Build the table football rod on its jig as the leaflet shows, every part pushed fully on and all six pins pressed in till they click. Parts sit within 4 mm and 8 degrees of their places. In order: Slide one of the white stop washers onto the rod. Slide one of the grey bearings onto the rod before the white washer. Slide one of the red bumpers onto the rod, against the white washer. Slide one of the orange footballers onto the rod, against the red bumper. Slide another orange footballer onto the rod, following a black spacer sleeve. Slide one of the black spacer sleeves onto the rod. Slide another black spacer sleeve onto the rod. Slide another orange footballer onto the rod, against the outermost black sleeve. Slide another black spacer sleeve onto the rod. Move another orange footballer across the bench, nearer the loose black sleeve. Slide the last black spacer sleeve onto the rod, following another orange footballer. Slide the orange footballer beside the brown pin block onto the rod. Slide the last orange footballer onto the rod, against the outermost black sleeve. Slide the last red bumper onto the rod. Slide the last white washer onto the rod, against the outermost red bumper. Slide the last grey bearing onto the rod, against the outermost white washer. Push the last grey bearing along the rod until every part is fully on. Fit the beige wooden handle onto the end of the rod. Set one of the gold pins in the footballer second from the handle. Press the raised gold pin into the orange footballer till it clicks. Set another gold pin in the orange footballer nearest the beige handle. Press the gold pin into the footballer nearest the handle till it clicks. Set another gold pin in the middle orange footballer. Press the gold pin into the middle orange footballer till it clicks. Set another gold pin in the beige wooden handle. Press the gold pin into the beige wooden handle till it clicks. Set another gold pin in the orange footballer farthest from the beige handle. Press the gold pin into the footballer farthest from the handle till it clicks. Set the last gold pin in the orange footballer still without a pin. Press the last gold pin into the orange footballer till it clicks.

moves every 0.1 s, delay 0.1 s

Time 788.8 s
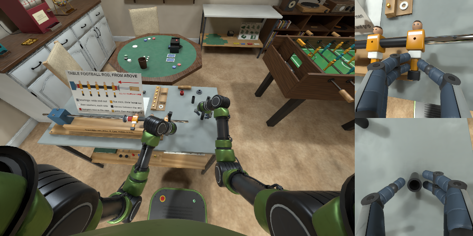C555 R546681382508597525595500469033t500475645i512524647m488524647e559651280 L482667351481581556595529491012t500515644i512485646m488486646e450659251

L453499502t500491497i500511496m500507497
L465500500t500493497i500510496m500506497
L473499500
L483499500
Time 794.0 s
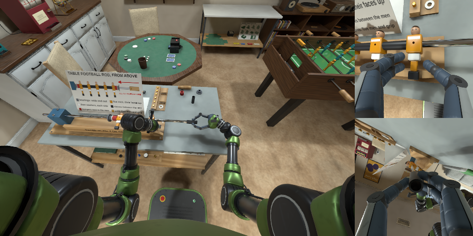C555 R528671362402520510501550413012t500485644i512515646m488515646e563658258 L462664353480581556595530491034t500526645i512475647m488475646e449659250

R469500501
R468500501
R470499501
R476499500
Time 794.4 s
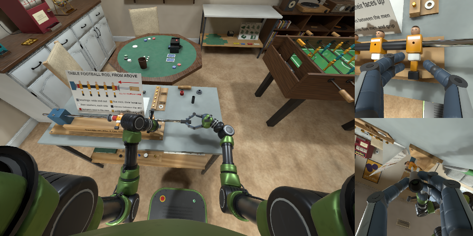C555 R518671362402520510501550413012t500485644i512515646m488514646e562658257 L462664353480581556595530491034t500526645i512475647m488475646e449659250

R485499500
R493499499
hold
hold
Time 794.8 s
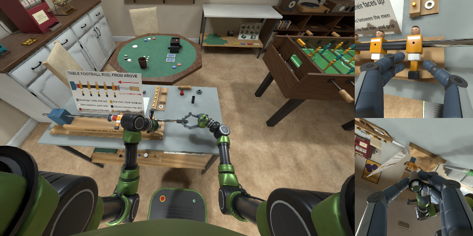C555 R513671363402520510501550413012t500485644i512515646m488514646e561658256 L462664353480581556595530491034t500526645i512475647m488475646e449659250

hold
Rt500507498i500493498m500494498
Rt500499500i500499500m500499500
Rt500499500i500501500m500502500
Rt500498500i500503500m500503500
Rt500497500i500504500m500504500
Rt500493500i500508500m500508500
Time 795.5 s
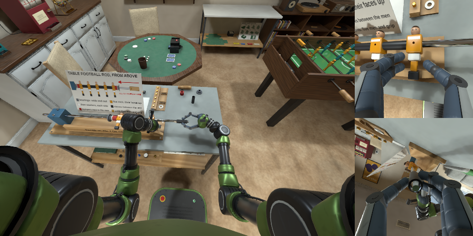C555 R513671363402520510501550413017t500483645i512517647m488517646e561658256 L462664353480581556595530491034t500526645i512475647m488475646e449659250

Rt500493500
Ri500504500
hold
hold
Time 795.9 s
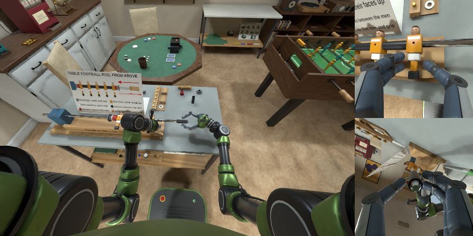C555 R513671363402520510501550413032t500475645i512524647m488524647e561658256 L462664353480581556595530491034t500526645i512475647m488475646e449659250

R502500499 L500498501
R505500499 L501495504500500499500
R511500499 L503491510500500498500
R517499498 L504487516499499496500
R525499498501499499500 L505484523498498495500
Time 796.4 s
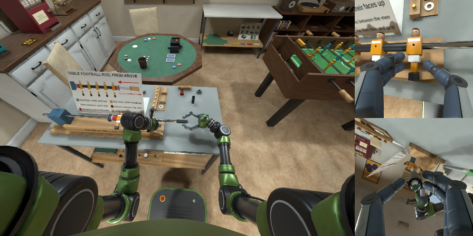C555 R515671363402520510501550413032t500475645i512524647m488524647e561658256 L462663354481581556595529491034t500526645i512475647m488475646e450659253

R532499499502498498500 L504481530496497494500
R538499503506495493500 L503482536494497494500
R544499509511491485500 L502484539493496495500
R550498516517487477500 L500489539492496495500
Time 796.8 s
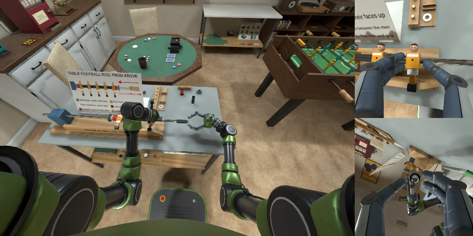C555 R525671363403522509504552415032t500475645i512524647m488524647e563658258 L464657364484584552597522493034t500526645i512475646m488475646e450657267

R557497523521483471500 L499492538490495495500
R561497528524481467500 L498495536489495495500
R562496532525479466500 L497496534488496495500
R562496534525479465500 L497497532487496495500
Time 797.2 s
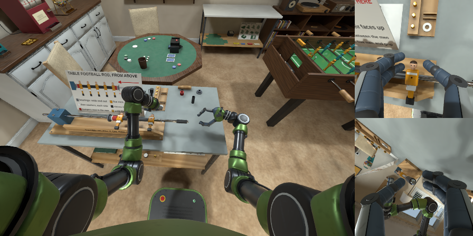C555 R543671369412548501535564431032t500475645i512524647m488525647e570653274 L464655377487590541599516496034t500526645i512475646m488475646e451652284

R561496535524478465500 L496498530486496495500
R561496536524478465500 L496498528486496495500
R561496536524478465500 L496499525486496495500
R561496537524477465500 L497499521488496496500
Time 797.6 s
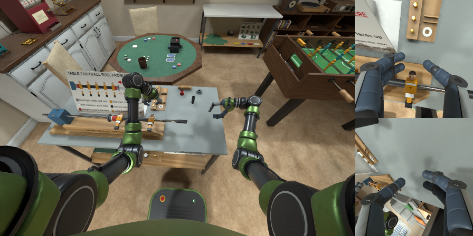C555 R564671381438579501573558464032t500475645i512524647m488525647e580641293 L463654387491596525600510499034t500526645i512475647m488475646e449644299

R561496537523477465500 L497499516490497497500
R562496537523476465500 L498499510494498498500
R562496536523476466500
R561496535522476467500
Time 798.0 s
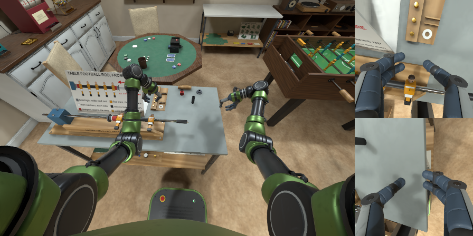C555 R586671394472595514596528499032t500475645i512524647m488525647e586628306 L462654393494599512600506502034t500526645i512475646m488475646e448637308

R557497533520477468500
R550497528517480472500 L500499499500500500500
R539498522514484477500
R527498515510489484500
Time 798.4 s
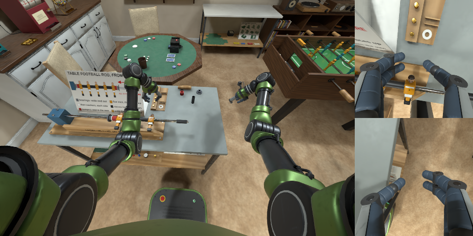C555 R606670407500594533595490528032t500475645i512524647m488525647e589618313 L462654393494599512600505502034t500526645i512475647m488475646e448636309

R513499508
hold
hold
hold
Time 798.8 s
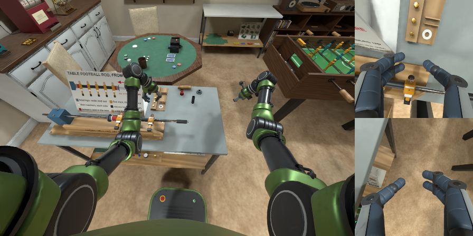C555 R614670411509591541590474536032t500475645i512524647m488525647e590616314 L462654393494599512600505502034t500526645i512475647m488475646e448636309

hold
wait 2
B501499505
B502498514
B503496525
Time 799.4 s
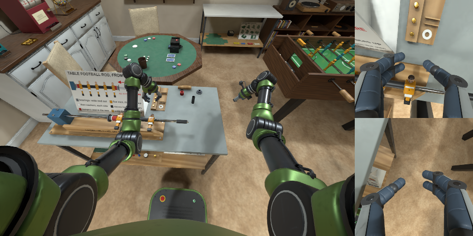C555 R613670411510590542590474535032t500475645i512524647m488525647e590616314 L462654393494599512600505502034t500526645i512475646m488475646e448636309

L499500500 B505494535
B507492545
B508490554
R500499499 B509489562
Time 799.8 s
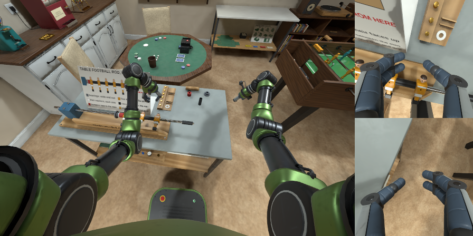C555 R613670411510590542590474535032t500475645i512524647m488525647e590616314 L462654394494599512600505502034t500526645i512475646m488475646e448636309

B510488569
B511487575
B512486579
B512486583
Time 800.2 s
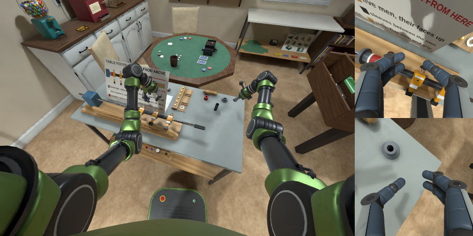C555 R614670411510590542590474535032t500475645i512524647m488525647e590616314 L462654394494599512600505502034t500526645i512475647m488475646e448636309

B513486585
B513485586
B513485585
B512486583
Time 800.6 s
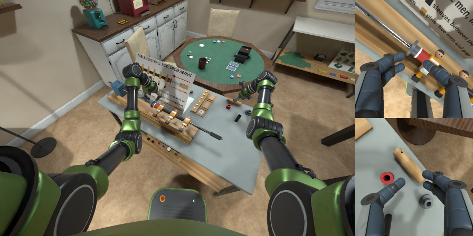C555 R614670411510590541590474535032t500475645i512524647m488525647e590616314 L462654394494599512600505502034t500526645i512475647m488475646e448636309

B512487579
B511487574
B510488569
B509489562
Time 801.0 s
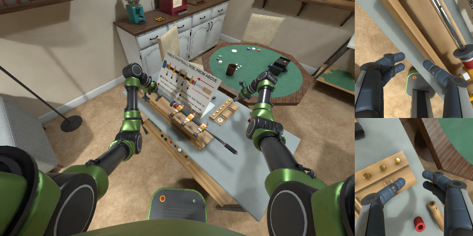C555 R614670411510591541590474535032t500475645i512524647m488525647e590616314 L462654393494599512600505502034t500526645i512475646m488475646e448636309

B508491554
B506492544
B505494535
B503496525
